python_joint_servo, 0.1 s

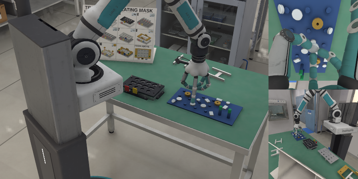R joints 18 35 110 0 34 17, 536 -156 67, 1 0 -100, 82 -58 1, 19, tips 0 -18 132, 100 -33 139, 11 14 133, -10 14 132, -100 -33 140. Torso joints 715. Base. Camera -474 -977 919, 52 65 -56, 78 -63 -1
arm.servo_j([0.317, 0.612, 1.922, -0.002, 0.600, 0.298])
arm.gripper.move(0.019)
arm.move_thumb(0.000, -0.018, 0.132)
arm.move_index(0.100, -0.033, 0.139)
arm.move_middle(0.011, 0.014, 0.133)
arm.move_ring(-0.010, 0.014, 0.132)
arm.move_little(-0.100, -0.033, 0.140)
torso.move(0.715)
base.move(0.000, 0.000, 0.000)

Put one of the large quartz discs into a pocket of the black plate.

arm.servo_j([0.214, 0.543, 2.053, 0.007, 0.543, 0.394])
arm.gripper.move(0.004)
arm.move_thumb(0.000, -0.015, 0.130)
arm.move_index(0.096, -0.031, 0.142)
arm.move_middle(0.009, 0.011, 0.131)
arm.move_ring(-0.008, 0.012, 0.131)
arm.move_little(-0.103, -0.034, 0.137)
